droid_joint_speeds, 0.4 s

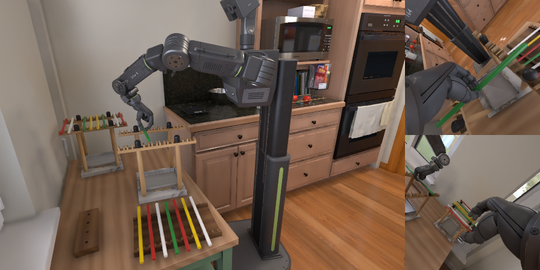R joints 131 113 -102 124 107 -61 -15, 392 -390 491, 34 19 -92, 81 44 39, 38, tips 12 13 105, 20 64 106, 5 65 106, -8 34 56, -18 33 50. L joints 108 2 -137 62 151 -80 -137, 526 42 299, 20 3 -98, 97 13 20, 7, tips 13 -29 105, 20 -49 105, 6 -48 105, -9 -36 47, -18 -35 43. Torso joints 838. Base. Camera 423 1023 614, -15 -93 -35, -99 17 -2

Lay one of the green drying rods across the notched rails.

[0.00, 0.01, -0.01, 0.00, 0.00, 0.01, 0.00, 0.52, 0.000, 0.000, 0.000, 0.000, 0.000, 0.000, 0.000, 0.000, 0.000, 0.000, 0.000, 0.000, 0.000, 0.000, 0.000, -0.04, -0.15, -0.17, -0.10, 0.06, -0.03, -0.26, 1.00, 0.000, 0.000, 0.000, 0.000, 0.000, 0.000, 0.000, 0.000, 0.000, 0.000, 0.000, 0.000, 0.000, 0.000, 0.000, 0.003, 0.000, 0.000, 0.000]
